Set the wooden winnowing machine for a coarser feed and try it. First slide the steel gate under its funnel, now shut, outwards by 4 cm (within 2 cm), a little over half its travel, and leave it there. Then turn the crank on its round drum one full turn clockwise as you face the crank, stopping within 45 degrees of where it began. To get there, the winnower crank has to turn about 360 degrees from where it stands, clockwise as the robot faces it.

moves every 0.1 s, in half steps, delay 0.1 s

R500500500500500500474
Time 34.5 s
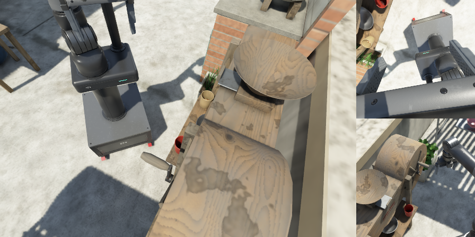C560 R463574348500600501405500468110e402531426

R516508505498498498500
R539520515496494498500
R568536526493488493500
R590548531489480491500
R607554537485474487500
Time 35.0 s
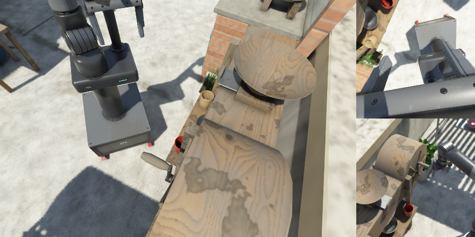C560 R473579352503600497407502462085e402531426

R613556539481470484500
R615556541481468482500
R615556541481468482500
R617554543481468482500
R617554545479468482500
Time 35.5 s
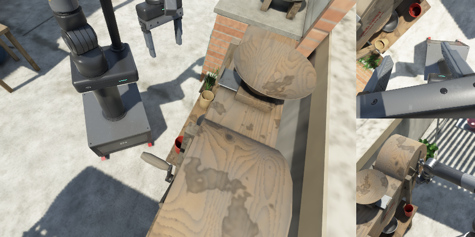C560 R502594362518597484421505438084e405531425

R615554547480468480500
R614554549480468480500
R610554549481468480500
R605552546481470482500
R591548539483474483500
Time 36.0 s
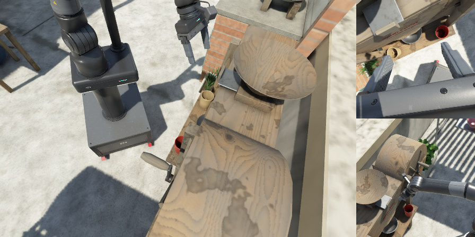C560 R531608375539589477442504418084e414532421

R578544532487478485500
R561540519491484489500
R545534512493488491500
R528522504
R512508501
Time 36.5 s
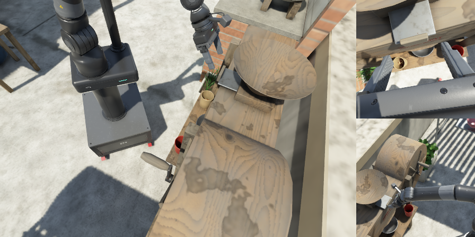C560 R547618381551582475456500410084e424534415

hold
R498498500498500500500
R498500500
R500500500
hold
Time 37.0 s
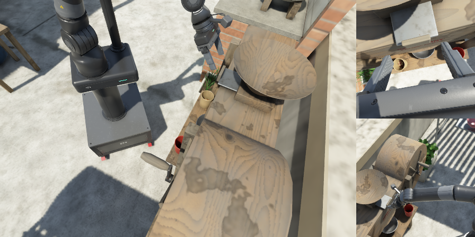C560 R548619381551582475456500410084e425534415

hold
R506510494500500500496
R515524491
R521536488
R523538490500502500500
R521536490
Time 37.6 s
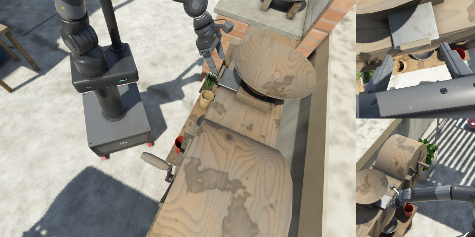C560 R550623379551582475456500410080e429536413

R519532491
R515524491
R512518495
R506508496
hold
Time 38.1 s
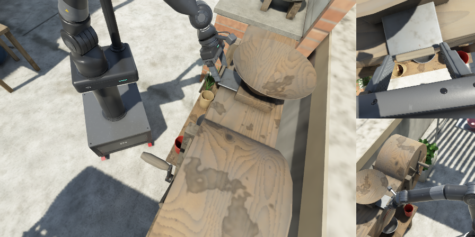C560 R555631377551582474455500411080e436538410

hold
R500498500500500498466
hold
R500500500500500500500
hold
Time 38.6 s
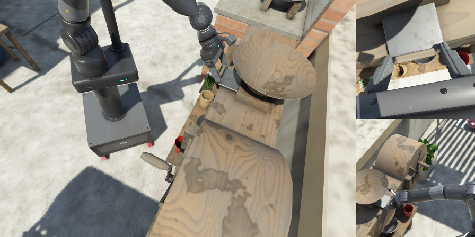C560 R555631377552582474455500411076e436538410

hold
hold
hold
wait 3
R494498504
R485498509
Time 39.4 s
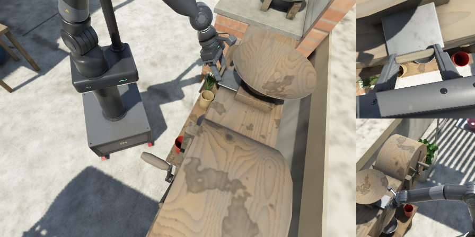C560 R555631377551582474455500411059e436538409

R473498514
R467500517
R464500519
R468500518
R473500516
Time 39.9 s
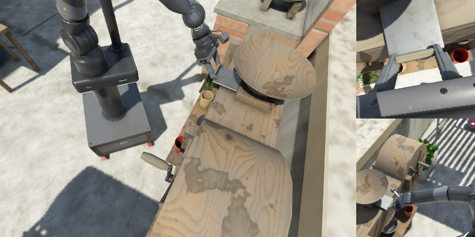C560 R549631380552581474456500410059e431536412

R477500514
R483500511
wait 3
R500500500500500500500
hold
hold
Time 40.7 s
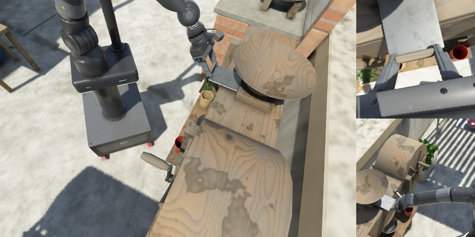C560 R546631381552581474456500410059e428535414

hold
hold
hold
hold
hold
R500500500500500500511
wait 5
R496494502500500500512
R479474508
